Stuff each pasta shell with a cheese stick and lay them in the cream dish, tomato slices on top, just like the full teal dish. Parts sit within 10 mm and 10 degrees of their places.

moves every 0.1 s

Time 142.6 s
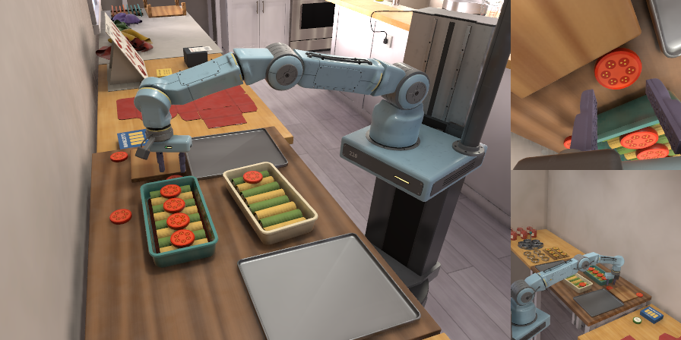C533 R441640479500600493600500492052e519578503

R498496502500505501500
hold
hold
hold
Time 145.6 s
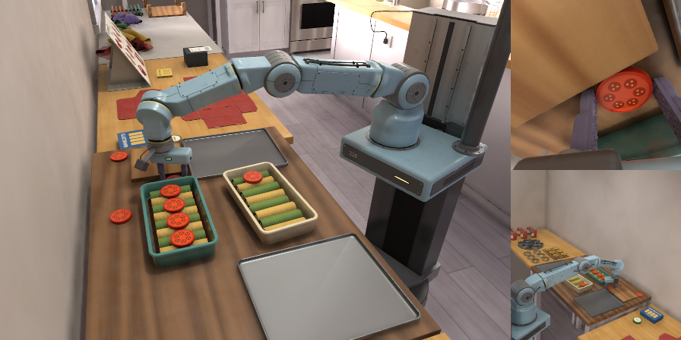C533 R441649479500600493599500487050e519582503

R500492500
R503483501
R511474502
R520469501
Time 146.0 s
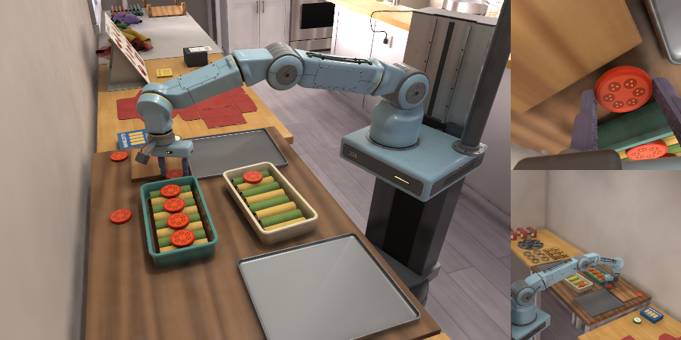C533 R442644479500600493599500487050e521574503

R530474494
R537482488
R542487483
R544489482
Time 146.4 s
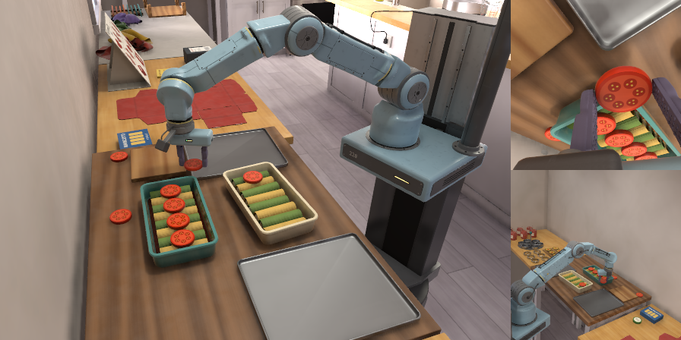C533 R458633475499600493599500487050e532553500

R547491480e529464492
R546493480e528469493
R546495480e528473491
R546496479e527476490
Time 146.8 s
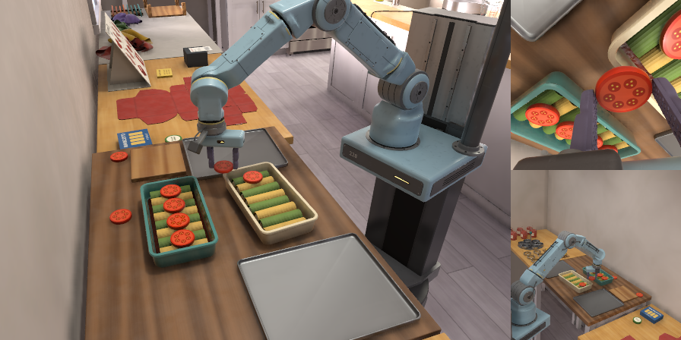C533 R476630467499600493599500487050e545538496

R545498480e526479491
R541499482
R533500486
R523500490
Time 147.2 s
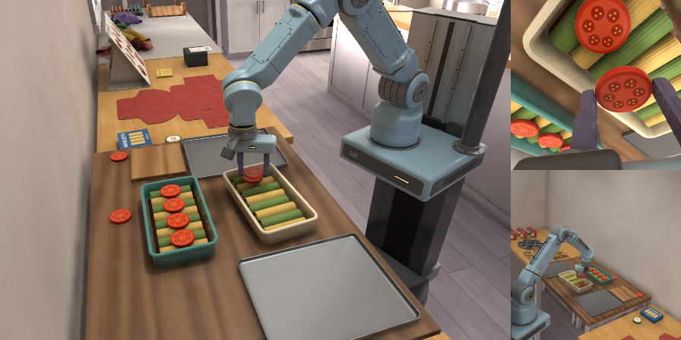C533 R497629458499600493599500487050e555530492

R512500495
hold
hold
R500500500
